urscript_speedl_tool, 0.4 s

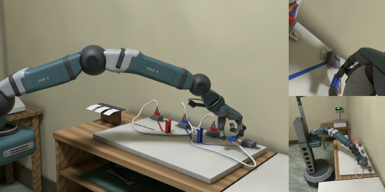R 317 448 1216, 15 96 -23, 92 -5 38, 13, tips 17 27 106, 17 66 108, 7 45 63. Base. Camera 505, 0 24 97, 100 -2 0

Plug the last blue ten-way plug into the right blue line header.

speedl(in_tool([-0.061, -0.068, -0.014, 0.37, 0.65, 0.91]), a=5)
rq_move(255)
set_thumb([0.000, 0.000, 0.000])
set_index([0.000, 0.000, 0.000])
set_middle([0.000, 0.000, 0.000])
set_base([0.000, 0.000, 0.000])
